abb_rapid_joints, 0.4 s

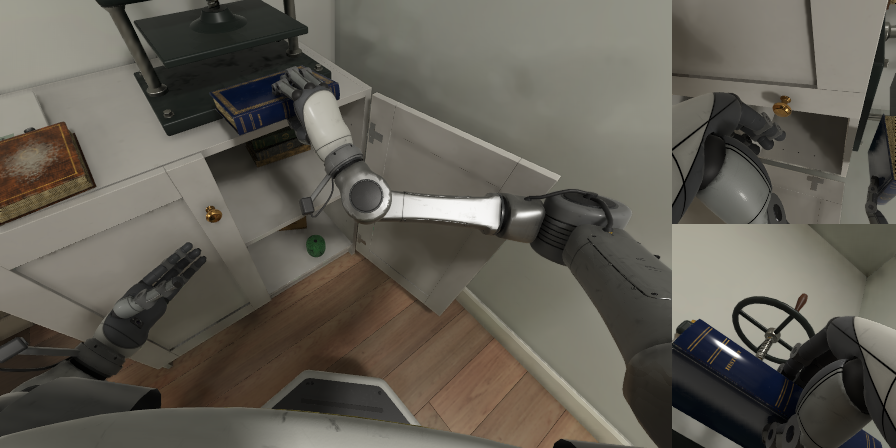R joints 60 30 -76 108 -61 -54 114, 587 146 419, 75 63 -19, 15 13 98, 26, tips 15 28 134, 25 70 135, 6 71 135, -11 70 131. L joints -47 12 15 134 -74 35 -129, 324 286 273, 62 -69 37, -73 -35 58, 104, tips 9 10 133, 25 -112 135, 7 -113 135, -11 -113 131. Torso joints 427. Camera 127 9 679, 60 6 -79, 10 -99 0
T_ROB_R: MoveAbsJ [60.1,29.8,-75.5,107.5,-60.6,-54.0,114.4], vmax, fine, tool0;
T_ROB_R: g_MoveTo 26.5;
T_ROB_R: Set_thumb [14.8,27.5,133.6];
T_ROB_R: Set_index [25.3,69.8,135.3];
T_ROB_R: Set_middle [6.4,70.5,135.4];
T_ROB_R: Set_ring [-11.1,70.3,131.5];
T_ROB_L: MoveAbsJ [-47.3,11.8,14.6,134.3,-74.0,34.7,-129.5], vmax, fine, tool0;
T_ROB_L: g_MoveTo 103.7;
T_ROB_L: Set_thumb [8.8,9.9,133.1];
T_ROB_L: Set_index [24.9,-112.5,134.8];
T_ROB_L: Set_middle [6.5,-112.5,135.3];
T_ROB_L: Set_ring [-11.4,-113.2,131.3];
Set_torso [426.9];

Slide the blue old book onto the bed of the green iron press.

T_ROB_R: MoveAbsJ [64.6,22.9,-74.7,92.2,-61.3,-49.0,121.4], vmax, fine, tool0;
T_ROB_R: g_MoveTo 11.9;
T_ROB_R: Set_thumb [16.9,59.2,122.6];
T_ROB_R: Set_index [22.5,52.3,129.2];
T_ROB_R: Set_middle [6.0,61.6,132.0];
T_ROB_R: Set_ring [-11.1,65.0,130.0];
T_ROB_L: MoveAbsJ [-47.3,12.0,14.5,134.5,-74.1,34.6,-129.1], vmax, fine, tool0;
Set_torso [426.0];
